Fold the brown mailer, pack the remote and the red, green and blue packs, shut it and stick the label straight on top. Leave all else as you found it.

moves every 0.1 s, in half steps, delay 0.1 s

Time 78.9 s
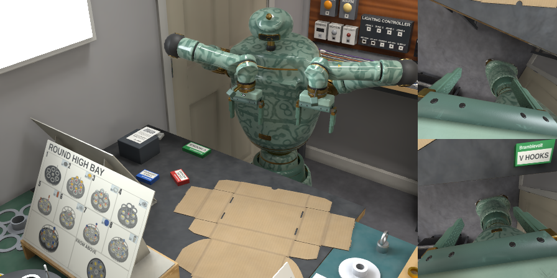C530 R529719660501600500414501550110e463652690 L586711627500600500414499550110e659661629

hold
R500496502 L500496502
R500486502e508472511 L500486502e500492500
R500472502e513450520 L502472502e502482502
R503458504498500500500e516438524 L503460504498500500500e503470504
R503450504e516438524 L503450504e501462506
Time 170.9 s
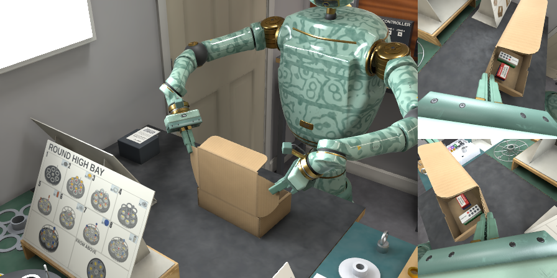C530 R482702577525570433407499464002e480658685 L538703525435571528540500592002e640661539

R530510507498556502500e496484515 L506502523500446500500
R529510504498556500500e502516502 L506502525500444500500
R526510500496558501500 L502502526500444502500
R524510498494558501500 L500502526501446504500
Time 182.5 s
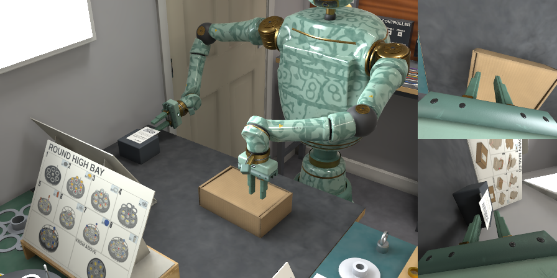C530 R435730669435517426490401487030e491658743 L529721544500600500424500565030e602663551

R495500495
hold
hold
R502500500500500500470
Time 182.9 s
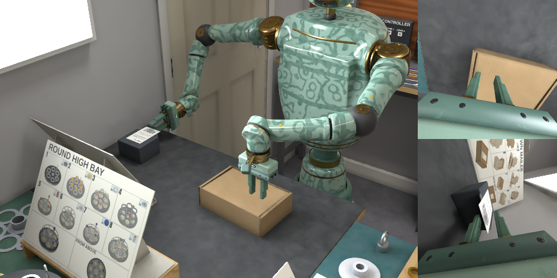C530 R434731668434517426489401486030e490659741 L530721544500600500424500565030e602663551

hold
hold
hold
hold
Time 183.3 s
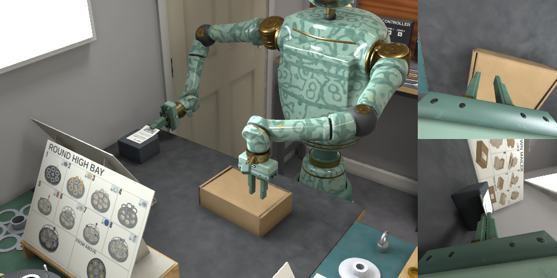C530 R434731668435517426489401486000e490659741 L530721544500600500424500565030e602663551

hold
R505484505
R509466509
R521444505
R529428489
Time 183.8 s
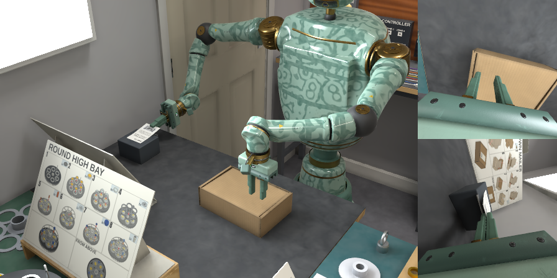C530 R435728668434517427489402486000e492658744 L529722544500600500424500565030e602663551

R541436467500502500500
R552454447
R564474429
R572484420
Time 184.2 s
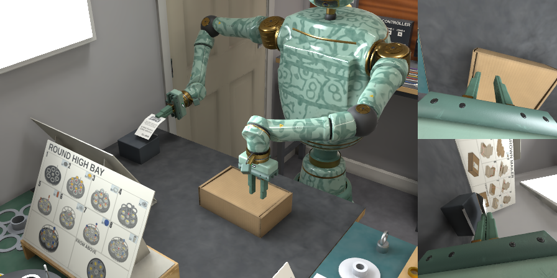C530 R443716663434518427489402486000e496653750 L530721544500600500424500565030e602663551

R576492415500502500500
R576496415e464526437
R575500413e462532425
R575500413e465536417
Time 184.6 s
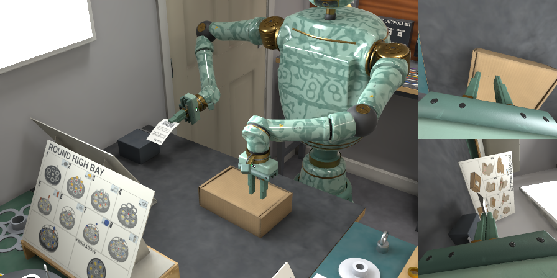C530 R458713646433518428489402486000e490657741 L530721544500600500424500565030e602663551

R576502415500502500500
R576500415
R576500415
R575500413500502500500e496558399
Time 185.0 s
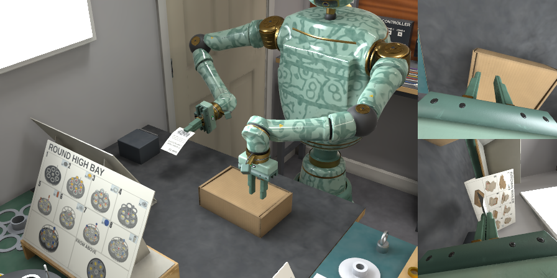C530 R474714628432517428489402486000e484666723 L530721544500600500424500565030e602663551

R575502413e506558396
R575502413e516558396
R576500415e527558401
R576500417500502502500e537556401
